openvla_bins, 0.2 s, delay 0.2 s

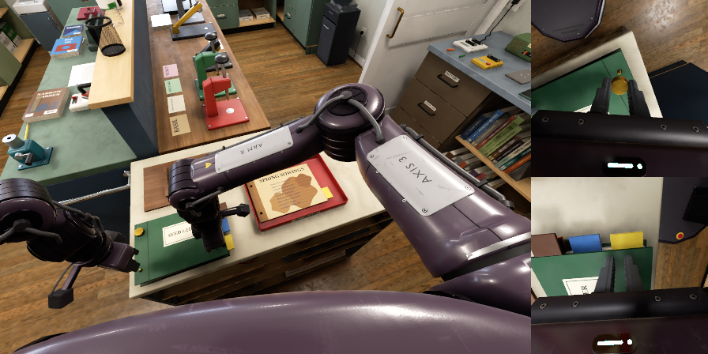R -136 177 623, 0 57 82, 32 78 -54, 13. L -335 215 530, 0 57 82, -98 -14 10, 23. Base. Head -6 55. Camera 659, 0 -57 -82

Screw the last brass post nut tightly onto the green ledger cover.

128 128 128 128 128 128 30 128 133 136 128 128 128 27 128 128 128 128 128
